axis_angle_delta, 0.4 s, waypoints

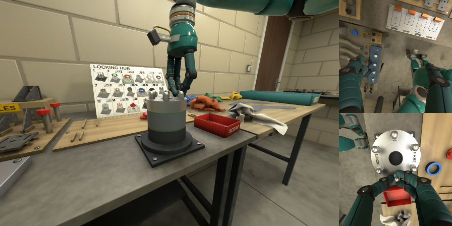R 395 -283 998, 0 0 -100, 98 -18 0, 1, tips 0 -10 145, 12 7 146, -12 8 146. L 339 403 1263, 1 0 -100, 0 -100 0, 126, tips 0 75 145, 12 -74 147, -12 -74 147. Base. Head -40 15. Camera 175 -60 1018, 74 -62 -26, -64 -77 0

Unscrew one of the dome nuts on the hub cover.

right position: 0.1 -0.3 0.1; rotation: 0.00 0.01 1.00 50.4; gripper: 0.0; thumb: 0.0 0.9 -0.4; index: 0.0 -0.6 -0.2; middle: 0.0 -0.7 -0.3
left position: 0.0 0.0 0.0
base: 0.0 0.0 0.0
